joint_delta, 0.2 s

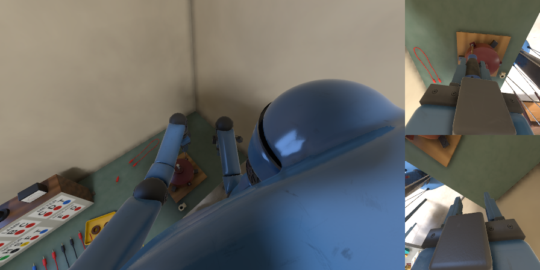R joints 31 -4 117 0 -112 -80, 351 -379 200, 0 0 -100, 75 -66 0, 52. L joints -48 45 45 0 -90 -47, 484 -228 211, 0 0 -100, -100 8 0, 30. Torso joints 817. Base. Camera 85 -44 951, 44 -35 -83, -62 -78 0

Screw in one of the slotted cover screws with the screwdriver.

L500498501500500205490 B500500500
